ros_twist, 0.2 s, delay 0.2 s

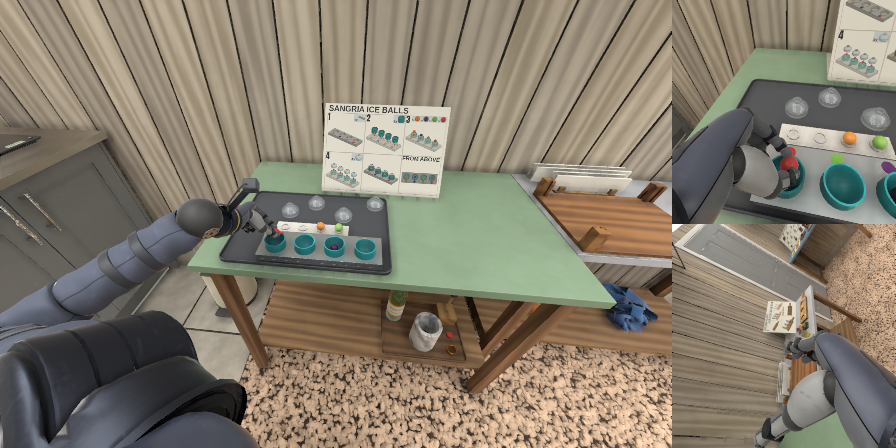R 420 -356 496, 89 45 7, 45 -85 -29, 96, tips 15 -12 123, 21 106 124, 4 106 125, -13 107 122, -28 104 102. L 429 452 82, 47 -32 -82, -57 -82 0, 7, tips 15 -30 124, 17 -59 126, 6 -45 63, -10 -42 56, -22 -42 51. Base. Head 34 41. Camera 119 47 515, 63 43 -65, 56 -83 0

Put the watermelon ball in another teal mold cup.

right_twist: {linear: {x: 0.000, y: 0.000, z: 0.000}, angular: {x: 0.00, y: 0.00, z: 0.00}}
right_gripper: {position: 0.096}
right_thumb: {thumb_x: 0.000, thumb_y: 0.000, thumb_z: 0.000}
right_index: {index_x: 0.000, index_y: 0.000, index_z: 0.000}
right_middle: {middle_x: 0.000, middle_y: 0.000, middle_z: 0.000}
right_ring: {ring_x: 0.000, ring_y: 0.000, ring_z: 0.000}
right_little: {little_x: 0.000, little_y: 0.000, little_z: 0.000}
left_twist: {linear: {x: -0.002, y: -0.001, z: 0.001}, angular: {x: 0.00, y: 0.00, z: 0.00}}
left_gripper: {position: 0.000}
left_thumb: {thumb_x: 0.000, thumb_y: 0.000, thumb_z: 0.000}
left_index: {index_x: 0.000, index_y: 0.000, index_z: 0.000}
left_middle: {middle_x: 0.000, middle_y: 0.000, middle_z: 0.000}
left_ring: {ring_x: 0.000, ring_y: 0.000, ring_z: 0.000}
left_little: {little_x: 0.000, little_y: 0.000, little_z: 0.000}
cmd_vel: {linear: {x: 0.000, y: 0.000}, angular: {z: 0.00}}
head: {pan: 0.00, tilt: 0.00}
